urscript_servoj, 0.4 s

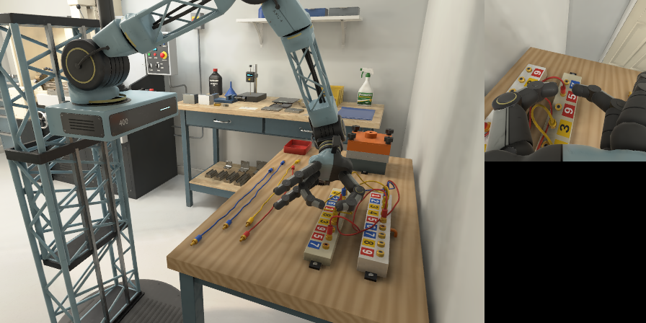R joints -5 61 18 98 99 -81 67, 735 -37 976, 14 -88 -45, -99 -16 2, 23, tips 0 -24 158, 30 125 157, 0 22 160, -30 125 156. Torso joints 649. Base. Camera 775 -762 1350, -32 88 -35, 94 34 0
servoj([-0.0849, 1.0617, 0.3061, 1.7089, 1.7201, -1.4122, 1.1774])
rq_move(217)
set_thumb([0.000, -0.024, 0.158])
set_index([0.030, 0.125, 0.157])
set_middle([0.000, 0.022, 0.160])
set_ring([-0.030, 0.125, 0.156])
set_torso([0.649])
set_base([0.000, 0.000, 0.0000])

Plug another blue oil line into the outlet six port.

servoj([-0.0889, 1.0578, 0.3088, 1.7089, 1.7255, -1.4175, 1.1756])
rq_move(216)
set_middle([0.000, 0.023, 0.160])
set_ring([-0.030, 0.125, 0.157])
set_base([0.000, 0.000, 0.0001])
